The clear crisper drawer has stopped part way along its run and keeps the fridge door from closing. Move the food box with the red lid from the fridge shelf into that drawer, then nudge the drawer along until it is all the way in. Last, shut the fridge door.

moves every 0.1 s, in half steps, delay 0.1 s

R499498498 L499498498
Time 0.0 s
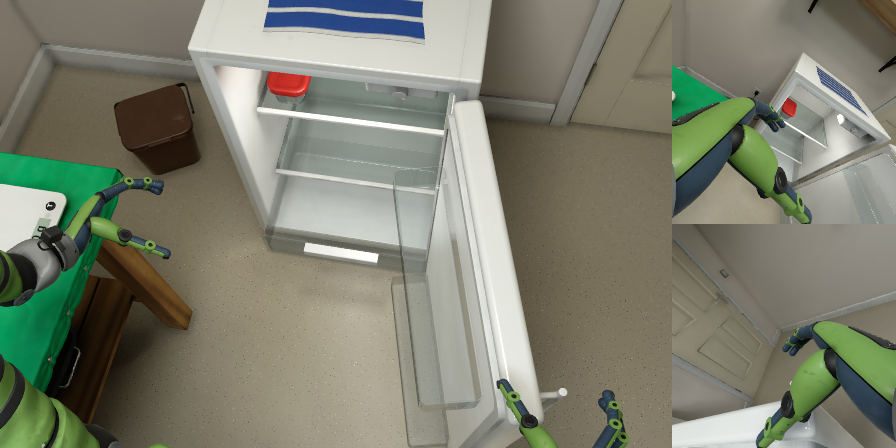C565 R558727290511547588599507484118t515472641i523610644m506610644e501626194 L408739367585549517526488404118t515527641i523390644m506390644e378624299

R504498493 L501496513502504501500
R510496486500504500500 L500494535502508501500
R518496480498506499500 L504490568503514503500
R521496479498506501500 L506486595505516504500
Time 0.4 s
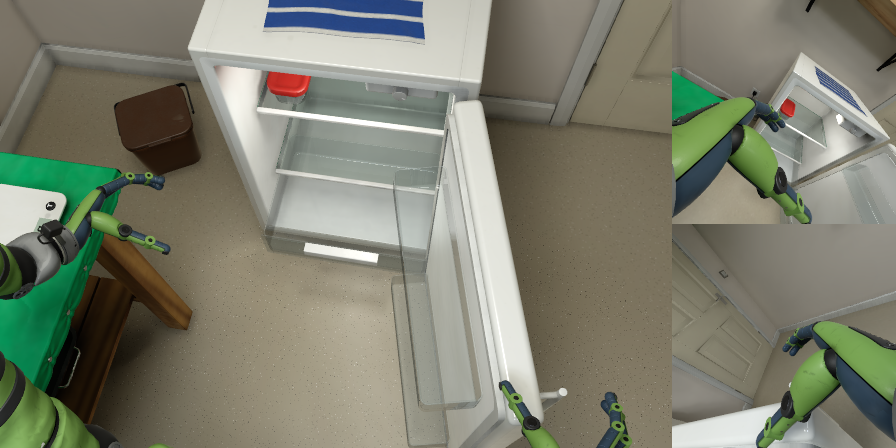C565 R559726289511547588598507483118t515472641i523610644m506610644e502626193 L408738371586549515523489403118t515527641i523390644m506390644e378625300

R524496474498506501500 L513484614509514507500
R529494471498508501500 L524482621510506507500
R533494466498510499500 L537480617510494507500
R538496463500510500500 L552480608510480509500
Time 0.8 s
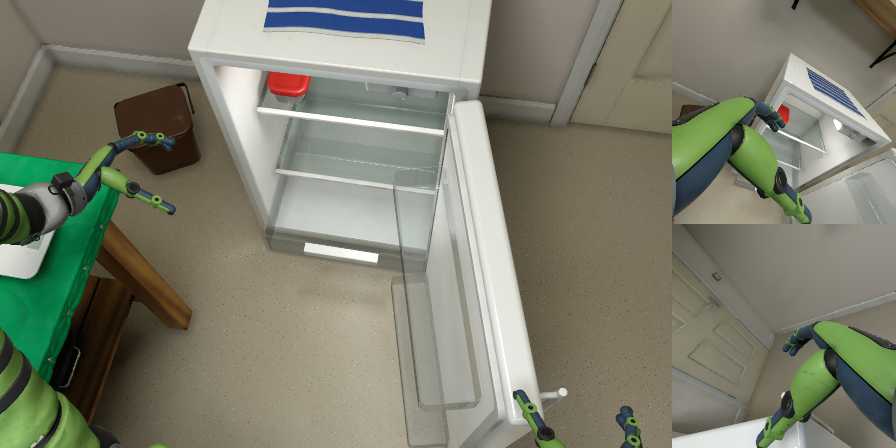C565 R563726286514548587598507480118t515472641i523610644m506610644e502625191 L410737387585551510516493402118t515527641i523390644m506390644e378628309

R538498461500510500500 L559480592510468509500
R538498461500510500500 L563482572509460507500
R533498464500510500500 L559486550507458504500
R532500468500508500500 L555490534505460504500
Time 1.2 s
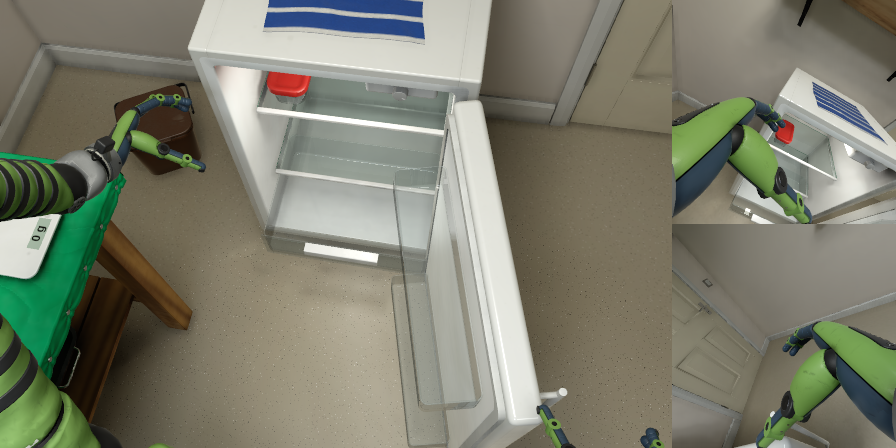C565 R570726279520549585596507473118t515472641i523610644m506610644e503625189 L421733407579554528533500406118t515527641i523390644m506390644e381629312

R530500467502508501500 L551490525503460503500
R530500469502508499500 L552490521503462503500
R528500468502508499500 L551492519503460503500
R526502474501508498500 L551494519503460503500
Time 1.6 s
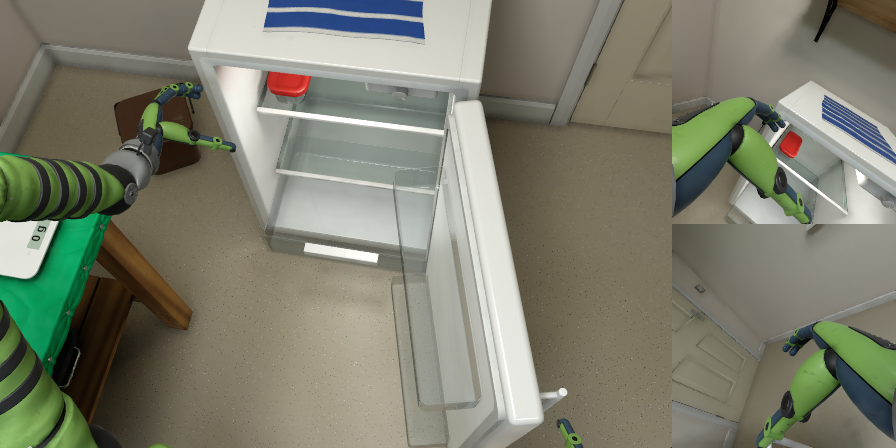C565 R576726274524548584595507469118t515472641i523610644m506610644e504625187 L429732413570555546554502416118t515527641i523390644m506390644e384628312

R521502477 L549494516503460503500
R518502480502506499500 L544496515503466503500
R518502480 L533496509501472502500
R513500485 L520496504501482502500
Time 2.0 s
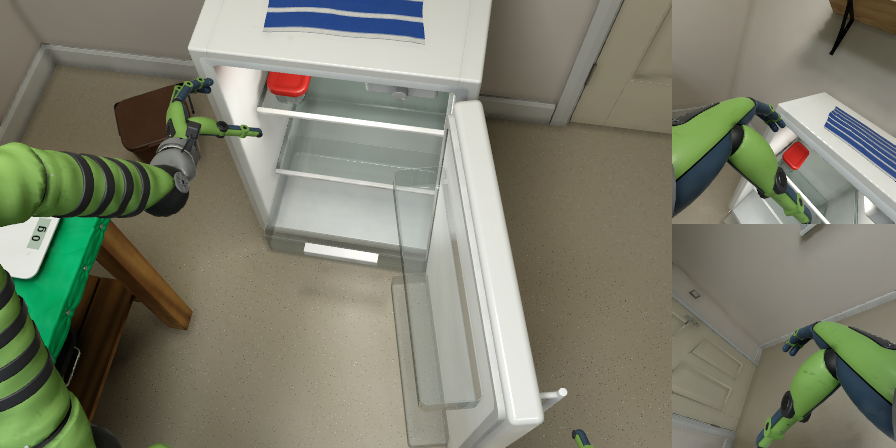C565 R579727270527547584594507466118t515472641i523610644m506610644e506626186 L437731417559555560569505428118t515527641i523390644m506390644e390630316

L510496501500490500500
R501498496500502500500
hold
hold
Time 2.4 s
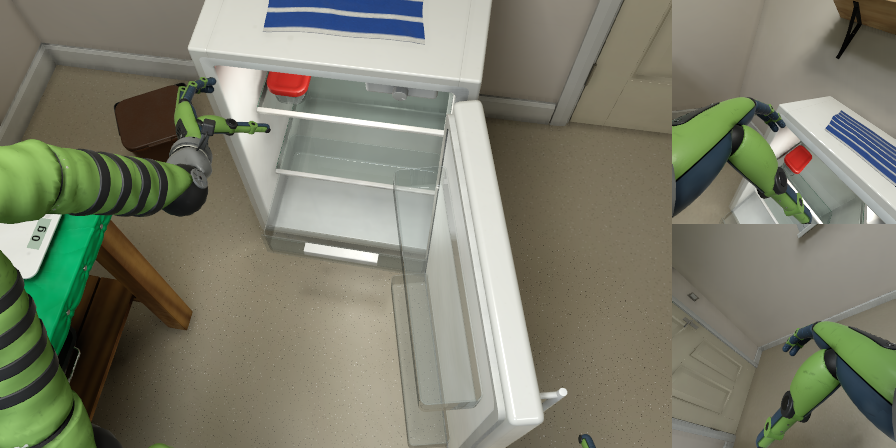C565 R581727269529547584593507464118t515472641i523610644m506610644e506626185 L439731418553555565575505434118t515527641i523390644m506390644e393630317

hold
R499498498
hold
R497496495 L497496497
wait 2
L499496498
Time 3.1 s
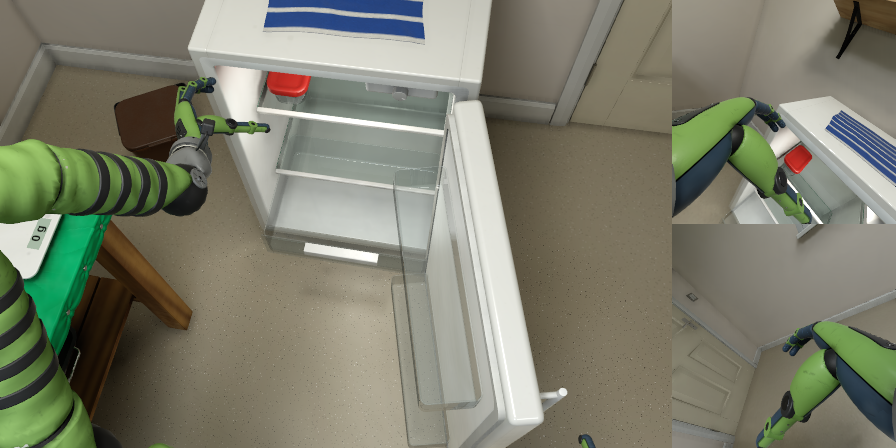C565 R581727268529547584593507464118t515472641i523610644m506610644e506626185 L439731418553555564575505434118t515527641i523390644m506390644e392630317

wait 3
R501504498e496506505 L499504498e499508502
R501514498e496516505 L499512498e499516502
R499526498e499528504 L499526498e499528502
R499536498e500538500 L501536498e500540500
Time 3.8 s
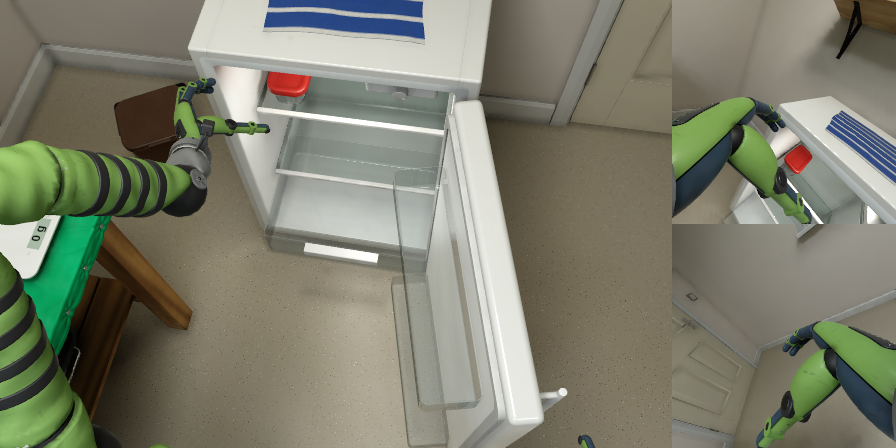C565 R581727268529547584593507464118t515472641i523610644m506610644e506627186 L439732418553555564575505434118t515527641i523390644m506390644e392631317

R499546498e502548501 L501546498e501548502
R501556498e505554505 L501556498e502554507
R501560498e506556508 L499558498e504556507
R501560498e504556507 L499558498e502556507
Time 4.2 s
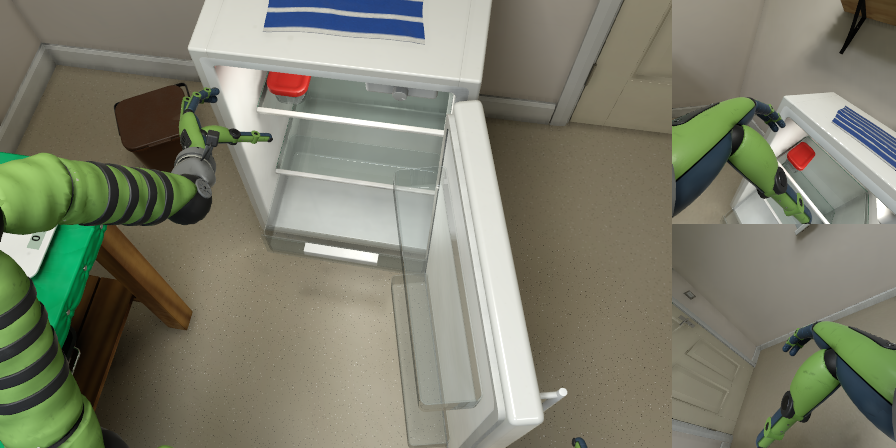C565 R581735268529547584593507464118t515472641i523610644m506610644e506634186 L439740418553555564575505434118t515527641i523390644m506390644e392639318

R499554498e501554502 L499552498e501554502
R499550498e500552500 L499550498e499554502
R499550498e500552500 L501548498e501552502
R501548498e500552500 L501546498e500552500
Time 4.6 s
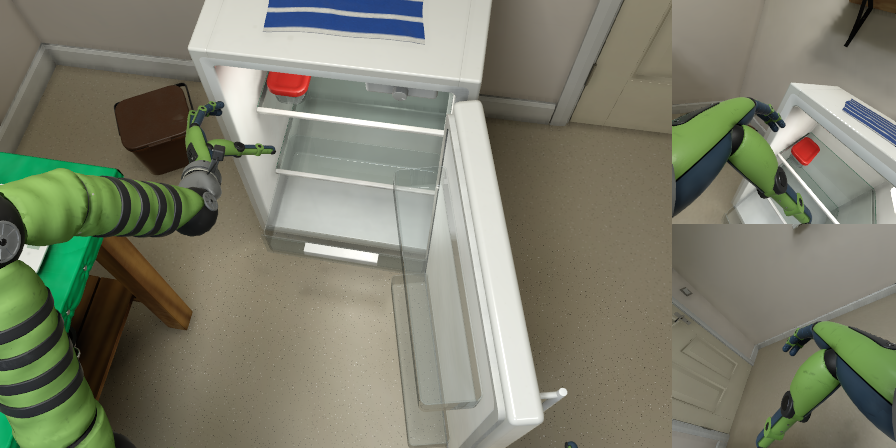C565 R581745268529547584593507464118t515472641i523610644m506610644e507644187 L439750417553555564575505434118t515527641i523390644m506390644e393648318

R501550498e500552500 L501548498e502552501
R501548498e498552499 L499548498e500552500
R499550498e500552500 L499550498e501554502
R498548499e500552500 L499548498e500552500
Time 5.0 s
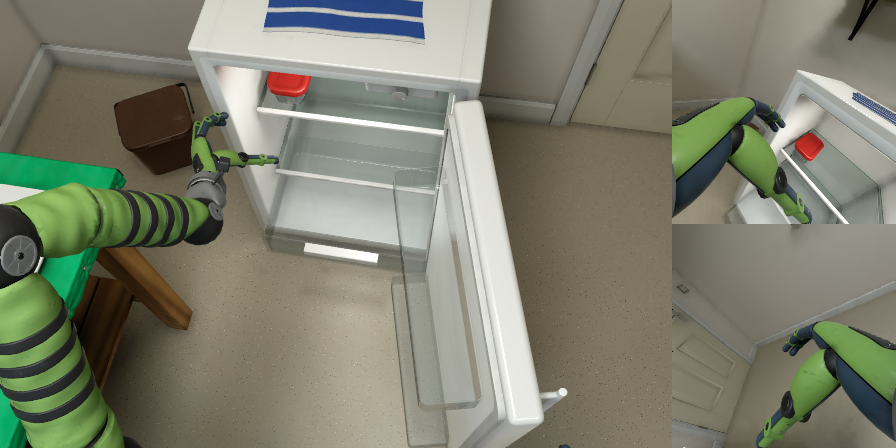C565 R581754268529547584593507464118t515472641i523610644m506610644e507652187 L439759417553555564575505434118t515527641i523390644m506390644e393657318

R499552498e502552501 L501550498e501552502
R499550498e500552500 L501548498e502552501
R501552498e501552502 L501550498e501554502
R500548500e498552499 L498546499e500552500
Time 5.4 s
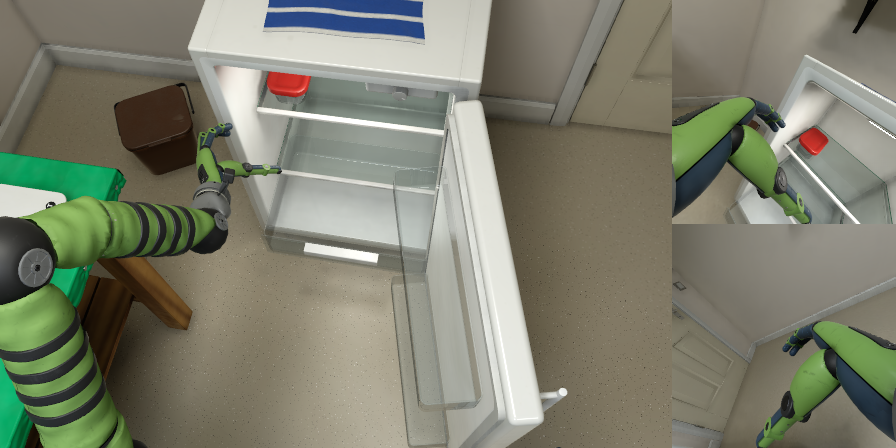C565 R581763268529547584593507464118t515472641i523610644m506610644e507661187 L439768417553555564575505434118t515527641i523390644m506390644e393666318

R500548500e500552500 L498548499e500552500
R499548498e498552499 L498548499e500552500
R499548498e498552499 L501548498e500552500
R499550498e500552500 L501548498e500552500
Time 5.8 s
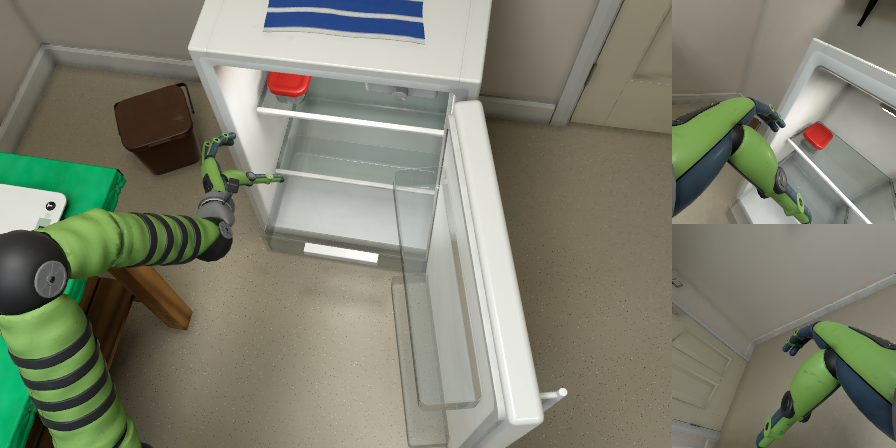C565 R581772268529547584593507464118t515472641i523610644m506610644e507670187 L439777418553555564575505434118t515527641i523390644m506390644e393675318

R501550498e500552500 L501548498e500552500
R501550498e502552501 L499550498e500552500
R501550498e500552500 L499550498e499552502
R498548499e500552500 L499548498e500552500
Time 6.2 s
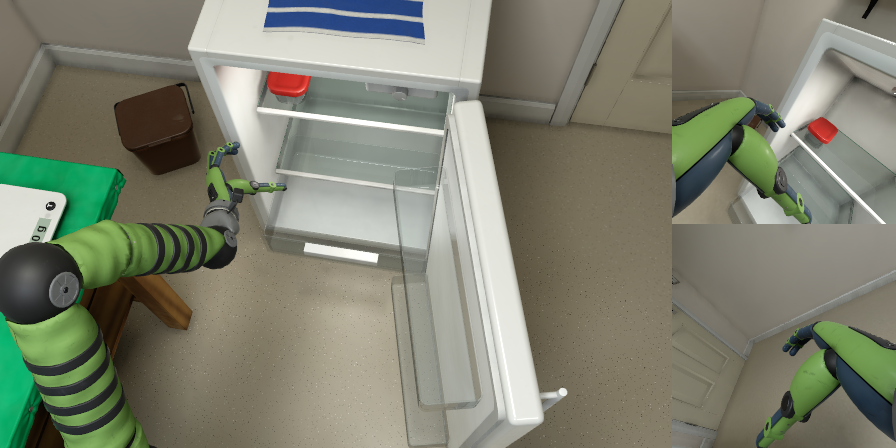C565 R581781268529547584593507464118t515472641i523610644m506610644e507679187 L439785417553555564575505434118t515527641i523390644m506390644e393684318

R499544498e497550495 L501542498e499550496
R498536499e494544492 L501534498e498544491
R501524498e494532492 L500522500e498532493
hold
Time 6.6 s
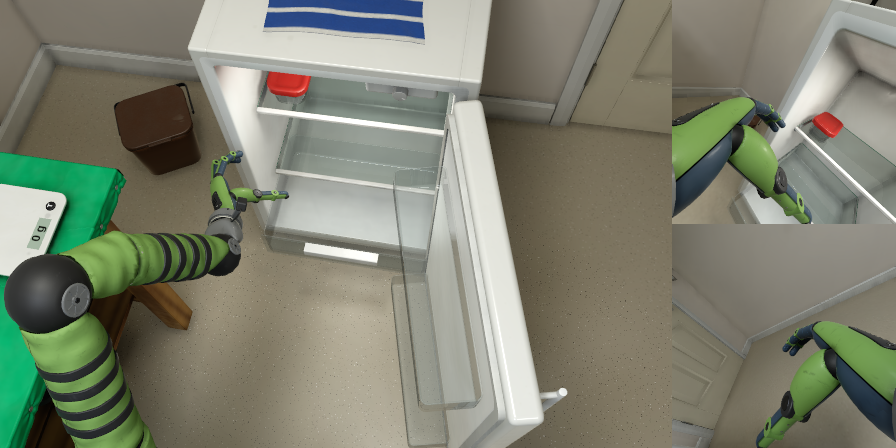C565 R581788268529547584593507464118t515472641i523610644m506610644e506688186 L439793417553555564575505434118t515527641i523390644m506390644e392692318

L498502499
hold
hold
hold
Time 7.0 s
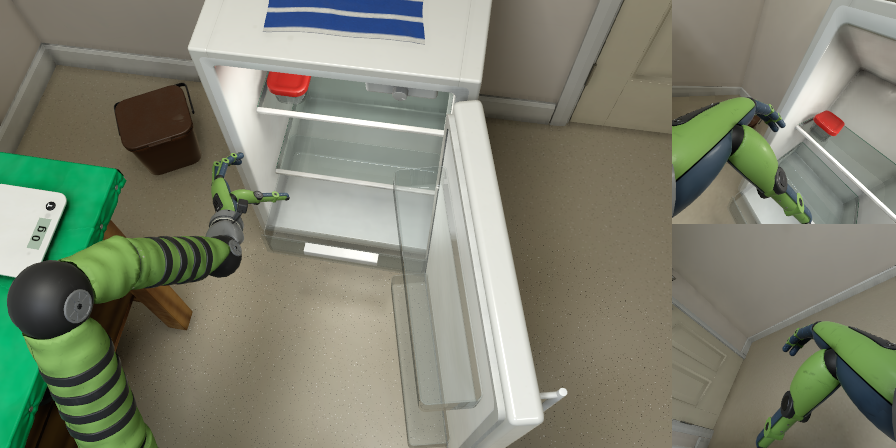C565 R581790268529547584593507464118t515472641i523610644m506610644e506690185 L439795417553555564575505434118t515527641i523390644m506390644e392694317

hold
L510498515501498502500
L522496533501494502500
L541494561501490504500
L551492583501488504500
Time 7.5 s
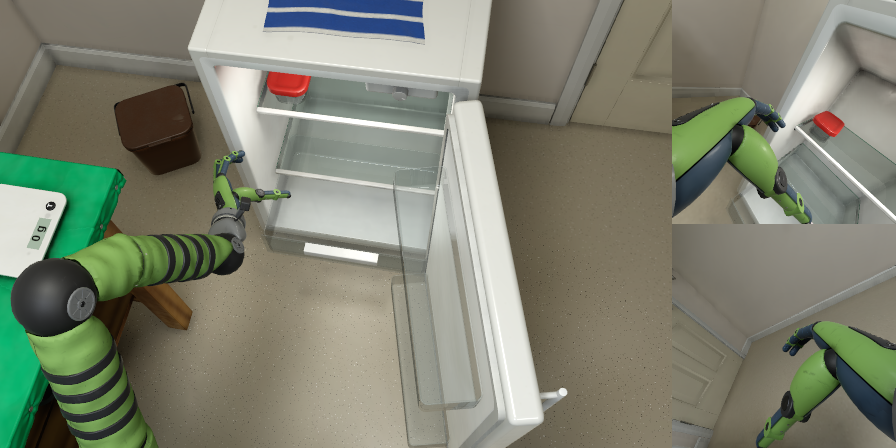C565 R581791268529547584593507464118t515472641i523610644m506610644e506690186 L440795420552555565576506435118t515527641i523390644m506390644e393695319

L561490600502486507500
L562490611505486505500
L561490615505486505500
L555492620505486504500
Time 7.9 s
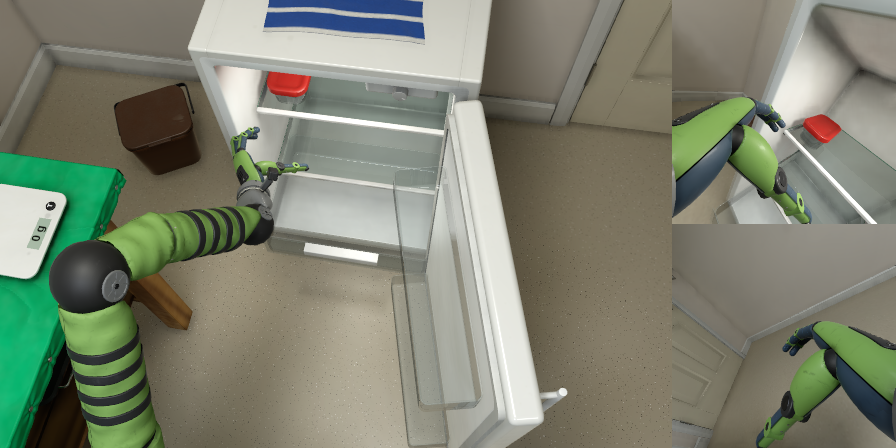C565 R581791268529547584593507464118t515472641i523610644m506610644e506690186 L448794434546556569579509440118t515527641i523390644m506390644e402701328

L550492622505488504500
L545494625506488502500
L543496627506490502500
L539498626504492499500
